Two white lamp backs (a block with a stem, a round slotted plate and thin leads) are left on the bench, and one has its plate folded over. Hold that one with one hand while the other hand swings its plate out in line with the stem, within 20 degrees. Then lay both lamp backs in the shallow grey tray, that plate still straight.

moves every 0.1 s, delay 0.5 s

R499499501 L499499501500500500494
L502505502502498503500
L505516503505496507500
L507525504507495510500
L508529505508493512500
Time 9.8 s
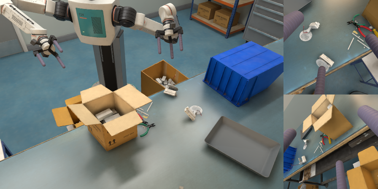C542 R389655491557523421419495441116e281606599 L541653501504559419404479480116e558684620

L509531505509492513500
L508532504510493513500
L507532503510493513500
L506532502509492513500
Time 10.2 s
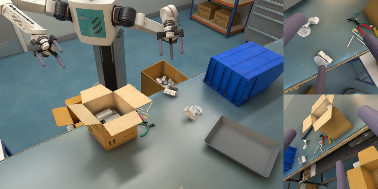C542 R388655491557523421419495441116e281606599 L543658502503563422407473475110e558685621

L505532501509493513500
L504532500509493513500
L502531498509492513500
L500531496510492513500
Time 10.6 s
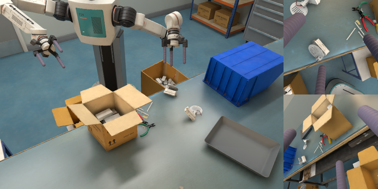C542 R388655491557523421419495441116e281606599 L546672503497573432417460461110e556687623

L498528495509493512500
L496523494507494510500
L496514495505496507500
hold
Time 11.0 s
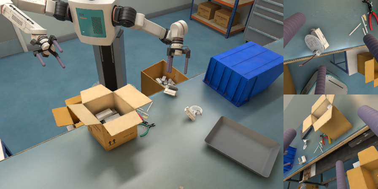C542 R388655491557523421419495441116e281606599 L549687503488580441432450446110e555689623

L500499501
hold
hold
L499499501
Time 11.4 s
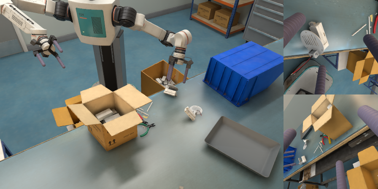C542 R389655491557523421419495441116e281606599 L548700500479584450448447433110e554691620

hold
L499498502
L499497502
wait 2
L498501501
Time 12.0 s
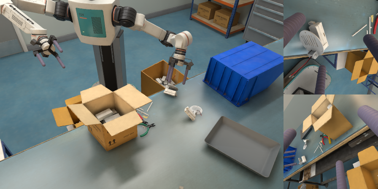C542 R388655491557523421419495441116e281606599 L548700500478584450449447433110e555691619

L495510500
L492519499499500501500
L491523498
L492522496e494507503
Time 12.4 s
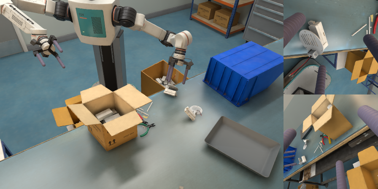C542 R388655491557523421419495441116e281606599 L548700500478584450449447433110e555691619

L493518495500499500500e500499503
L495514495e501499502
L496510496e502498500
L497507497e502497500
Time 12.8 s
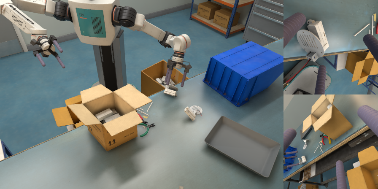C542 R388655491557523421419495441116e281606599 L545706499478583450449446433110e553693620

L498504498e502498500
Le501499500
hold
L499498502499500500460
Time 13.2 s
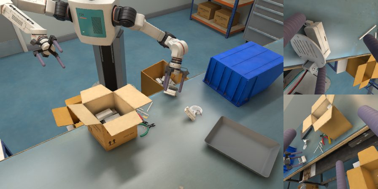C542 R388655491557523421419495441116e281606599 L543714497478583450450446432110e552694621

L499498502499500500460
L500498501500500500460
L500499500500500500460
L499499501500500500460
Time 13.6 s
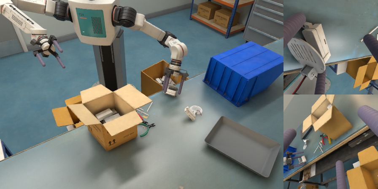C542 R388655491557523421419495441116e281606599 L542716496478583450450446433110e552693621

L499499501500500500460
L499499501500500500460
hold
hold
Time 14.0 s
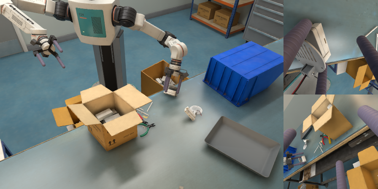C542 R388655491557523421419495441116e281606599 L542716496478583449450445433088e552693622

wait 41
L500497501
L500489501
L500480501
L499476501
L499478501
L500486501
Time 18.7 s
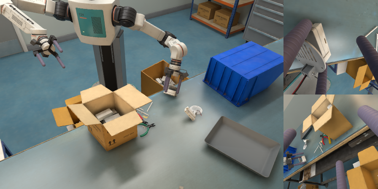C542 R388655491557523421419495441116e281606599 L542716496478583449450446433087e552693622

L500494501
hold
hold
L499499501
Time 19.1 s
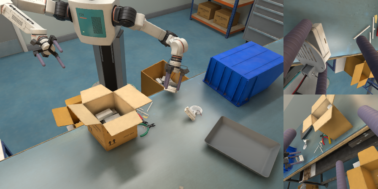C542 R388655491557523421419495441116e281606599 L542708496478583449450446433087e554691620

hold
hold
hold
hold
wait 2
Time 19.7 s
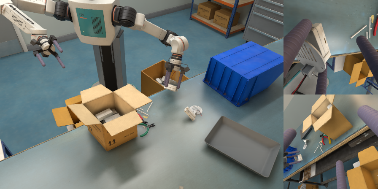C542 R388655491557523421419495441116e281606599 L542706496478583449450445433087e555690619

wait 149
Re497509500
Re495514500
Re495514500
Re495513500
Re496513500
Re496513500
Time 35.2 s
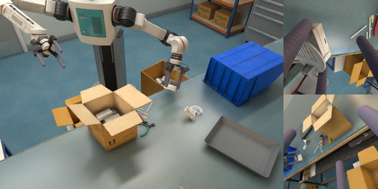C542 R388655491557523421419495441116e281606599 L542706496478583449450445433087e555690619

Re496513500
Re496512500
Re497513500
Re497513500
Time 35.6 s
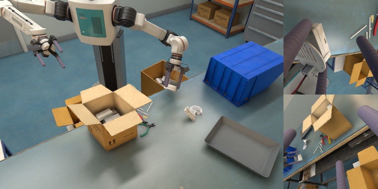C542 R388655491557523421419495441116e279611599 L542706496478583449450445433087e555690619

Re497513500
Re497512500
Re498511500
Re498512500
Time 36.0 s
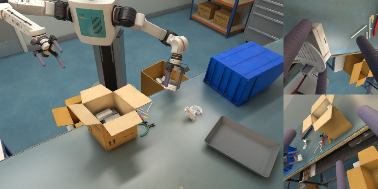C542 R389655491557523421419495441116e277617600 L542706496478583449450445433087e555690619

Re497515500
R500499502
Re498512500
Re498515500
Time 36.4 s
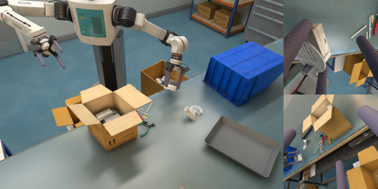C542 R388655491557523421419495441116e276622600 L542706496478583449450445433087e555690619

Re498515500
Re499512500
Re499512500
Re500512499
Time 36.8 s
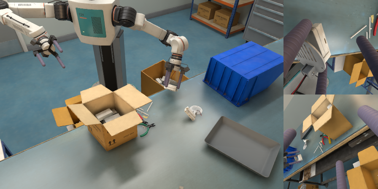C542 R388655491557523421419495441116e275627600 L542706496478583449450445433087e555690619

Re500513499
Re499515500
Re499513499
Re500512500
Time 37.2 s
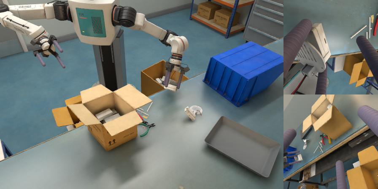C542 R389655491557523421419495441116e274633600 L542706496478583449450445433087e555690619

Re500513500
Re500514500
Re500514500
Re502515499
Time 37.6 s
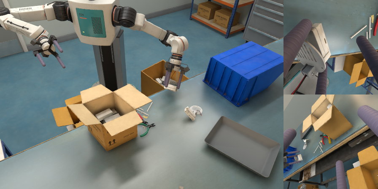C542 R389655491557523421419495441116e274639600 L542706496478583449450445433087e555690619

R500496501499500501460 L500497501501499500500
R500484501495499505460e500499498 L500493501504495501500
R502472501491499510460 L499490500508491502500
R507465500489499512460 L499486497510488502500
